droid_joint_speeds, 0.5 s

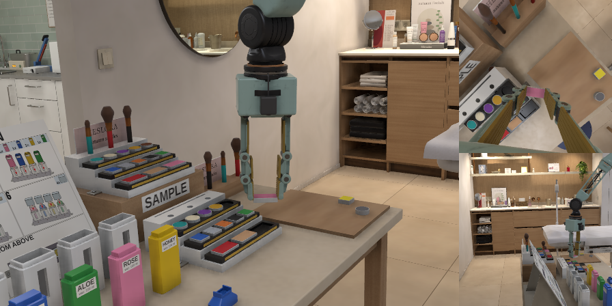R joints 14 32 111 2 35 35, 726 -165 84, 3 2 -100, -78 -63 -4, 51. Torso joints 36. Camera 93 798 455, 58 -77 -25, -81 -59 -5

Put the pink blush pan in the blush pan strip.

[-0.05, -0.09, 0.16, 0.15, -0.13, -1.15, 0.77, 0.000]
